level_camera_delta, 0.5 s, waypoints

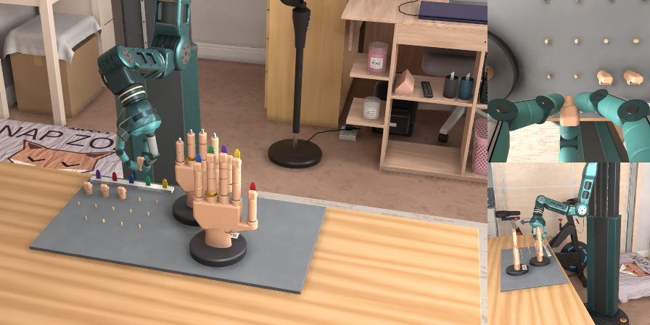R -232 832 1516, 0 100 0, -71 0 71, 11, tips 0 -14 150, 13 7 151, -11 6 151. Base. Camera 1792, 0 48 88, 100 -1 0

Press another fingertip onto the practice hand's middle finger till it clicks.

R552408482500500500489t500518490i475486483m525487482 B500500500
